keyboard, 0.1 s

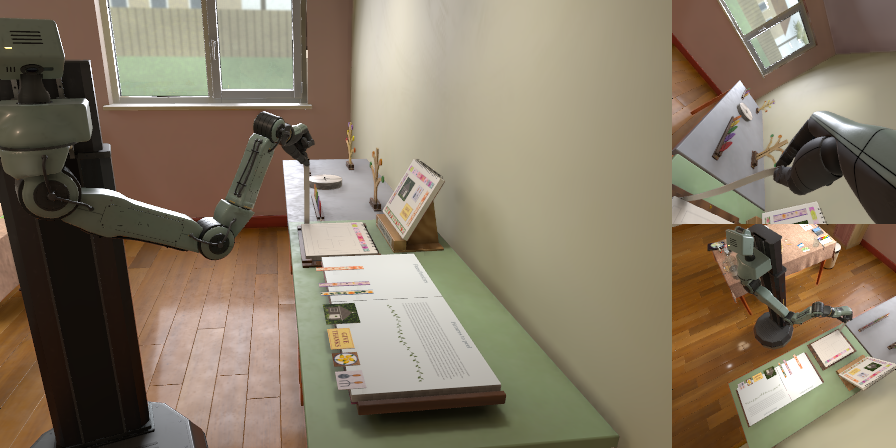R -94 340 1551, 45 80 40, 1 -46 89, 0, tips 20 48 148, 22 63 150, 8 54 76, -14 52 67. Base. Camera 559, 0 34 94, 100 -1 0

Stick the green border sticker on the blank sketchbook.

> d1 f5 s14 k1
